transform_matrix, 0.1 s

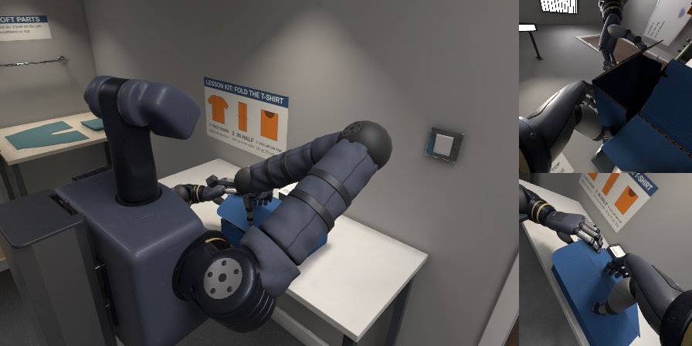R 440 79 987, 16 9 -98, 84 50 18, 71, tips 15 4 125, 21 90 126, 4 89 125, -13 90 122, -28 92 108. L 511 196 940, 63 -65 -42, -2 53 -84, 58, tips 13 -13 124, 21 -88 125, 4 -84 125, -13 -80 122, -28 -82 109. Base. Camera -213 -516 1549, 67 59 -44, 67 -75 1
right matrix: -0.512 0.844 0.159 0.440 0.859 0.503 0.094 0.079 0.000 0.185 -0.983 0.987; gripper: 0.071; thumb: 0.015 0.004 0.125; index: 0.021 0.090 0.126; middle: 0.004 0.089 0.125; ring: -0.013 0.090 0.122; little: -0.028 0.092 0.108
left matrix: -0.774 -0.019 0.633 0.511 -0.543 0.535 -0.647 0.196 -0.326 -0.845 -0.424 0.940; gripper: 0.058; thumb: 0.013 -0.013 0.124; index: 0.021 -0.088 0.125; middle: 0.004 -0.084 0.125; ring: -0.013 -0.080 0.122; little: -0.028 -0.082 0.109
base: 0.000 0.000 0.000

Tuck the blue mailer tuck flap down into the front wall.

right matrix: -0.519 0.828 0.213 0.442 0.855 0.502 0.130 0.079 0.001 0.249 -0.968 0.983; gripper: 0.067; thumb: 0.015 0.006 0.125; index: 0.021 0.088 0.126; middle: 0.004 0.088 0.125; ring: -0.013 0.089 0.122; little: -0.027 0.091 0.108
left matrix: -0.775 -0.020 0.632 0.513 -0.543 0.533 -0.649 0.195 -0.323 -0.846 -0.424 0.937; gripper: 0.061; thumb: 0.015 -0.009 0.125; index: 0.021 -0.084 0.125; little: -0.027 -0.082 0.109
